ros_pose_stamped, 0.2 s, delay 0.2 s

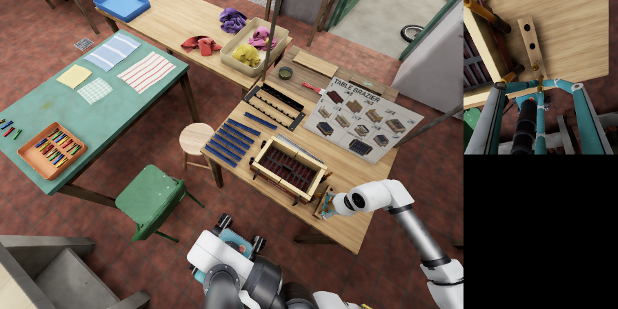R 423 -259 97, 0 0 -100, -74 -67 0, 8, tips 0 -10 198, 8 5 199, -10 6 199. Base. Camera 101 22 972, 34 22 -91, 53 -85 -1
pose: {position: {x: 0.4228, y: -0.2592, z: 0.0968}, orientation: {x: -0.914, y: 0.407, z: -0.001, w: 0.001}}
gripper: {position: 0.0082}
thumb: {thumb_x: 0.0000, thumb_y: -0.0103, thumb_z: 0.1983}
index: {index_x: 0.0082, index_y: 0.0050, index_z: 0.1988}
middle: {middle_x: -0.0100, middle_y: 0.0057, middle_z: 0.1991}
base: {forward: 0.0000, left: 0.0000, turn_left: 0.000}

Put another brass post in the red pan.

pose: {position: {x: 0.4231, y: -0.2590, z: 0.1459}, orientation: {x: -0.914, y: 0.406, z: -0.001, w: 0.002}}
gripper: {position: 0.0056}
thumb: {thumb_x: 0.0000, thumb_y: 0.0038, thumb_z: 0.1929}
index: {index_x: -0.0114, index_y: -0.0060, index_z: 0.1897}
middle: {middle_x: 0.0093, middle_y: -0.0058, middle_z: 0.1904}
